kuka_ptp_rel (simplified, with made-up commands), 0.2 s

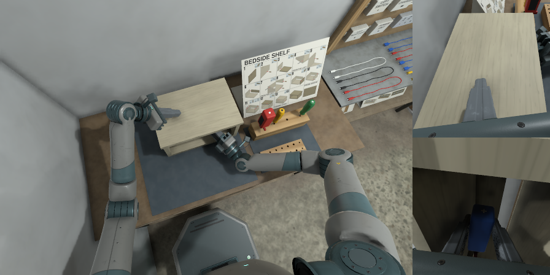R joints 36 41 -89 96 97 52 -136, 642 -130 967, 90 42 13, 10 8 -99, 41. L joints 38 3 -19 91 48 -95 140, 676 -24 1043, 18 -64 -75, -97 -26 -1, 0. Torso joints 872. Base. Camera 266 -15 1810, 33 -11 -94, -31 -95 0

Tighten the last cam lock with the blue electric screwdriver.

R: PTP_REL {A1 0.21, A2 -0.24, A3 -0.07, A4 -0.20, A5 -0.24, A6 -0.46, A7 0.13}
R: GRIP(31.5)
L: PTP_REL {A1 -0.02, A2 0.05, A3 0.06, A4 0.01, A5 0.07, A6 0.00, A7 -0.05}
L: GRIP(0.2)
